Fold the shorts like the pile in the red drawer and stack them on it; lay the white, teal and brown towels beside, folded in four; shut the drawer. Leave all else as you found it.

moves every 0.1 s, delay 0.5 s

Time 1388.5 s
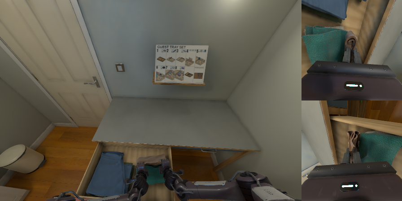C543 R522715310487576564511565425010e591613259 L483714305494577564489436576009e422623244 E500543

R500508489497499499500 L501508489497500499500
R500508490496499499500 L500507489496500499500
R500507490496500499500e499500501 L500507489496500499500
R501507489496500499500 L500507490496500499500
R501507490496500499500 L501508490496500500500
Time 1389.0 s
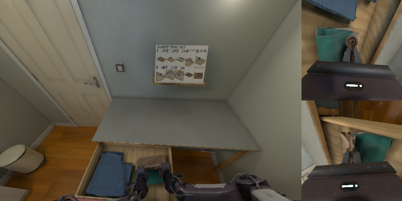C543 R522720305488580559511560421010e590614258 L483720299494580559488440579009e422623242 E500543

R501508489495500499500 L501507489496500500500
R501508489495500500500 L501507489496500499500
R501508489496500500500 L500508489496500499500
R501508489496500499500 L500509489496500499500
R500508489496500499500 L501508489496500500500
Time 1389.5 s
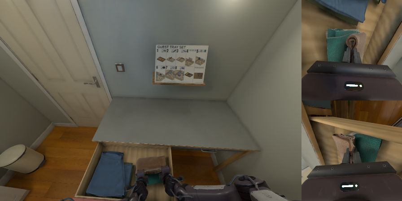C543 R523724299489584554512555417010e590615257 L484724294496584554488446583009e423624240 E500543

R500505493 L500504493
L500501497
hold
hold
hold
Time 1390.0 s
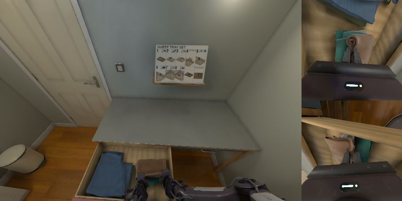C543 R523729294490587548512548413010e589616255 L484729288497588548487452587009e424624238 E500543

hold
hold
R499500499
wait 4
R500500498499500500509 L499500498499500499510
R500499498499500500510 L499500498499500499509
R500499497499500500508 L500500497
R500499497499500500517 L500499497499500500518
R500499498499500500500 L500499497
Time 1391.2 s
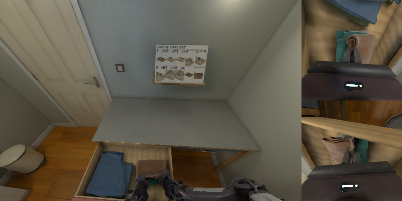C543 R523730293490588547513548413010e588616255 L484730287496588547488453587009e424624237 E500543

R500499497499500500515 L500499498499500499518
R500499497499500500500 L500499498
R500499497499500499500 L500499497499500500500
R501497494498500499500 L500498494498500500500
R501496491498500500500 L500496491
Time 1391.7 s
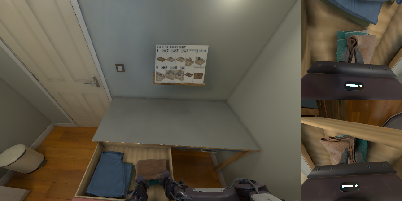C543 R523730292490588546512547412018e589616254 L484730286497589546488454588018e423624237 E500543

R501496490498500500500 L500495489498500500500e494498500
R499495489498500500500 L500495489498500500500
R500495490498500500500 L501495491498500499500
R501495491498500499500 L501495491498500499500
R500489494498500499500 L500489494498500500500
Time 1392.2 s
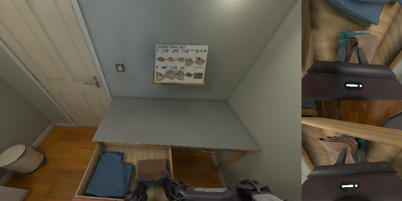C543 R524729290491590543513544411035e590616254 L484729285498590544487456589036e422624236 E500543

R499483496498500500500 L499483497498500500500
R500481498 L500481498
R500481499499500500500 L500481498499500500500
R500480498 L500480498499500500500
R500481498499500500500e510492503 L499482498499500500500
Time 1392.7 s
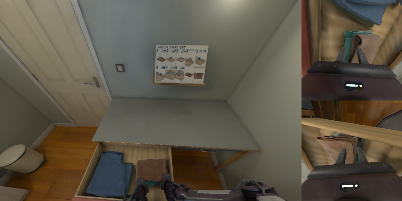C543 R524726285491591539513540409035e593615253 L485726280498591540487460591036e419623235 E500543

R500489499 L500489498
R500497499
hold
hold
R507490500500501500500 L492487502504502500500
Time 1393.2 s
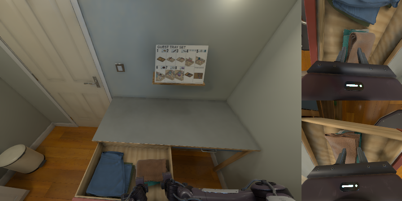C543 R524715284491592537513538408035e599611253 L485715279499593538487462592036e413620235 E500543

R514480500499503499500 L484474505508504501500
R517477501500504499500 L481470505510505501500
R517477501500504500500 L481470505510505501500
R517477500500504500500 L481470505510505501500
R517479500500503500500 L482470506510505501500
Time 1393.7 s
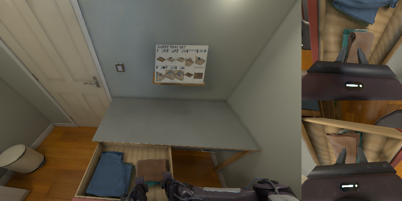C543 R524713284491593537513538408035e600609253 L484713279499592538487462592036e412620235 E500543

R520486502500502500500 L482474505512503501500
R522493504500502499500 L482478505515501500503
R524495505 L483479504516501500500
R524495505501501499500 L482479504516501501504
R524496505501501499500 L482479504515500501500e493495487
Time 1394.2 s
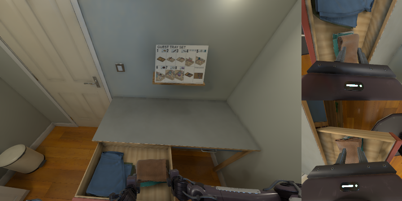C543 R534700285494593537506537407035e610601251 L474696282502584554497446584036e401613239 E500543

R523496505500502500500 L482479503515500500500e492494482
R523495505 L482478503516501500500e492493482
R523495505500501499500 L482478503516501500503e493493484
R523495505 L482478503515501500500e493492485
R523496505500501499500 L482479503515501500500e494493486
